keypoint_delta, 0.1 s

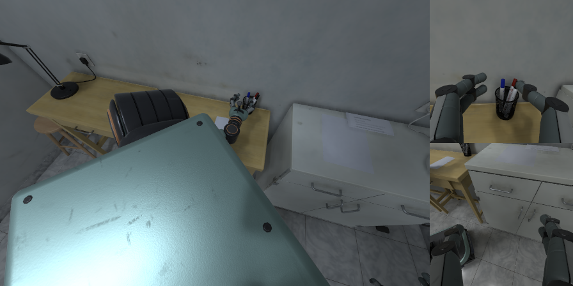R 549 594 -130, -3 61 79, 100 -4 6, 126, tips 0 -75 146, 12 74 147, -12 74 147. L 149 559 583, 35 5 94, 94 0 -35, 49, tips 0 34 145, 12 -33 146, -12 -33 146. Camera 741, 0 86 50, 100 0 0

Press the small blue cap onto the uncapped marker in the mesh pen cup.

R500500501 L498497494505498499496497502t500500500i500500500m500499500
